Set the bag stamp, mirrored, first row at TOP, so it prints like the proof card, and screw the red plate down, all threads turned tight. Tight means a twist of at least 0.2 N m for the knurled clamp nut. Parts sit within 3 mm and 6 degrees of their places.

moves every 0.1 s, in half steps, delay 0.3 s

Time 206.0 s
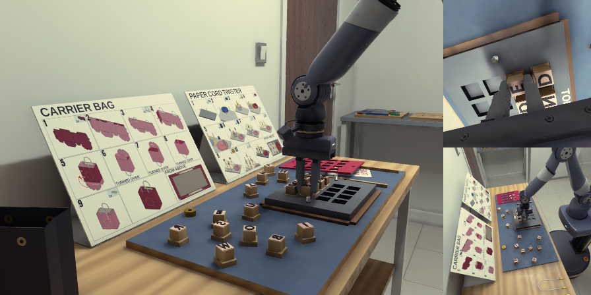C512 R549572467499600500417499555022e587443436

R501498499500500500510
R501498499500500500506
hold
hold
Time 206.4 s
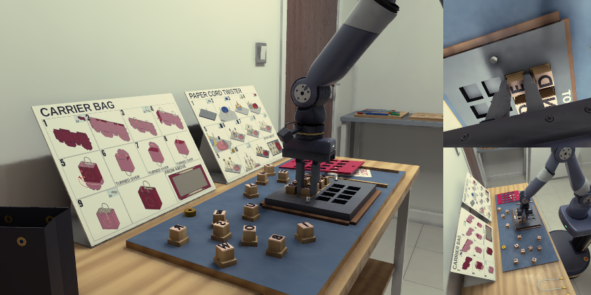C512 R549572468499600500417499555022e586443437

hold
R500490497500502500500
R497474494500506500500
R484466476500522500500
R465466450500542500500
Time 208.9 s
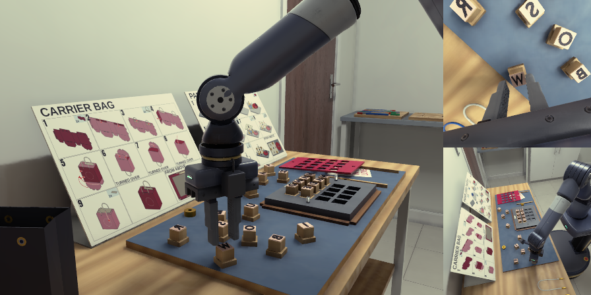C512 R500569399500600500586500550028e562453400

R504522501
R503522500500502500500
R503516500
R503508500
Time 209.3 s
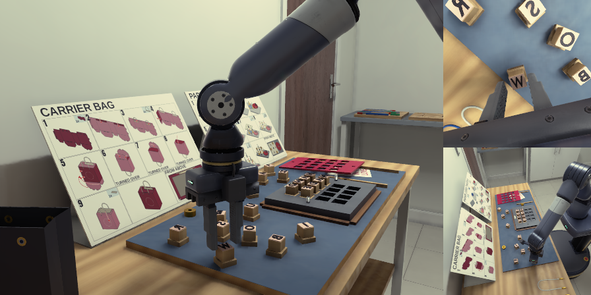C512 R500572399500600500586500550034e561454400

hold
R501500501
hold
hold
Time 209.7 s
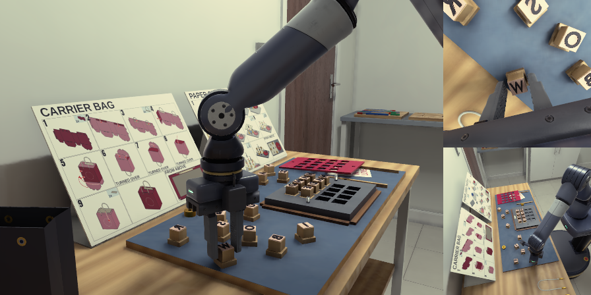C512 R500575399500600500587500549034e559456400

R503498500500500500466
hold
hold
hold
R503496503
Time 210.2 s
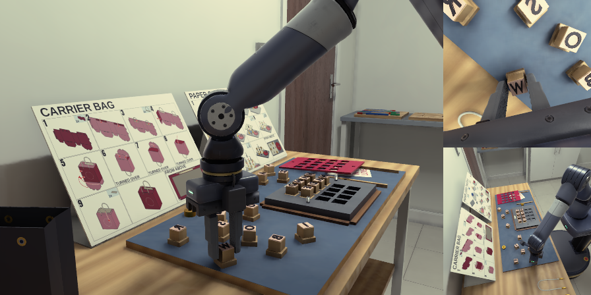C512 R500575399501600500587499549026e559456400

R506482506
R512466511499498501500
R529444533499494501500
R549430558500490500500
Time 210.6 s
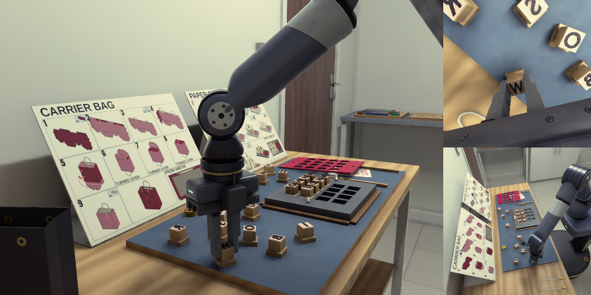C512 R501575399501600500587499550022e559456400

R568444579500488500500
R580468593500486500500
R585486599501486499500
R584496600501486499500
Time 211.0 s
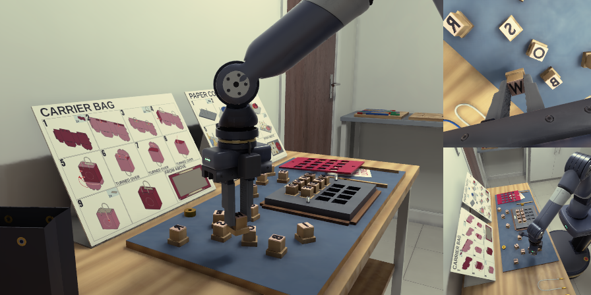C512 R508563408500600500584500554022e568447404

R582500599500484500500
R584500600500484500500
R584500597501486499500
R585500599501484499500
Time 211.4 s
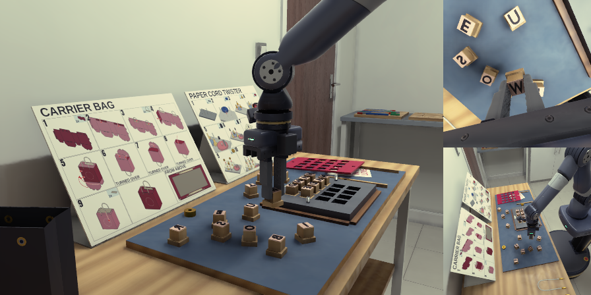C512 R526560430500600499578500563022e580440414

R582498599501484501500
R582498599501486501500
R584500600501486499500
R582502599501484499500
